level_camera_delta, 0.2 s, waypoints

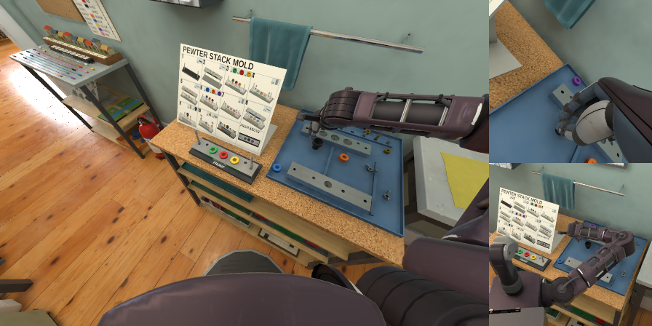R 227 392 392, 0 100 3, 31 -3 95, 2, tips 13 33 104, 20 47 106, 6 47 105, -8 35 48, -18 34 44. Base. Camera 510, 0 82 57, 100 0 0

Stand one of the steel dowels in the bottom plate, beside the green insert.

R445494489500494501498t500506498i499497499m500498498r500500500l500500500 B500500500
